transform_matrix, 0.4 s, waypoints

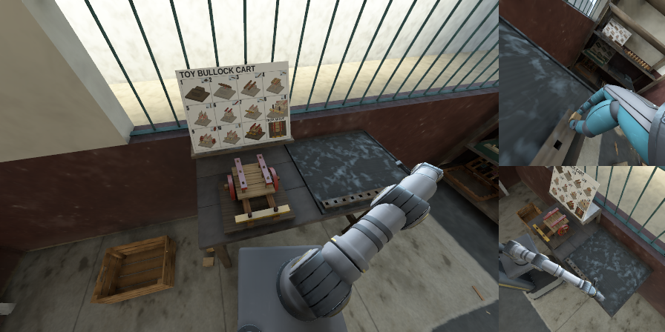R 426 -565 811, 20 3 -98, 21 -98 1, 3, tips 13 27 104, 13 49 105, 6 36 60. Base. Camera 17 155 1448, 65 -2 -76, -3 -100 0
matrix: 0.956 0.215 0.199 0.426 0.213 -0.977 0.030 -0.565 0.201 0.013 -0.980 0.811; gripper: 0.003; thumb: 0.013 0.027 0.104; index: 0.013 0.049 0.105; middle: 0.006 0.036 0.060
base: 0.000 0.000 0.000

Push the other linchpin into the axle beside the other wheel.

matrix: 0.956 0.215 0.199 0.426 0.213 -0.977 0.031 -0.565 0.201 0.013 -0.980 0.837; gripper: 0.000; thumb: 0.014 0.040 0.100; index: 0.015 0.037 0.100; middle: 0.006 0.036 0.056
